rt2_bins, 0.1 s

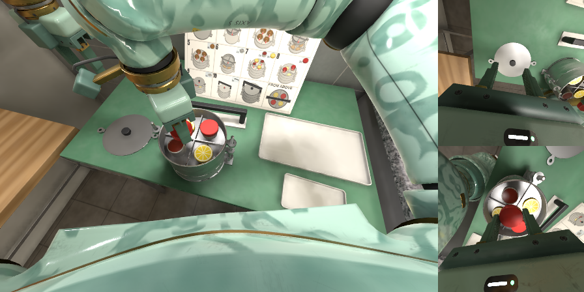R 340 63 178, 0 -2 -100, 90 43 -1, 48. L 519 288 196, 0 0 -100, -36 -93 0, 52. Base. Camera 158 -5 436, 46 -4 -89, -8 -100 0

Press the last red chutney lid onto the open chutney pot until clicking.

0 124 137 125 128 128 131 177 128 128 128 128 128 128 134 128 128 128
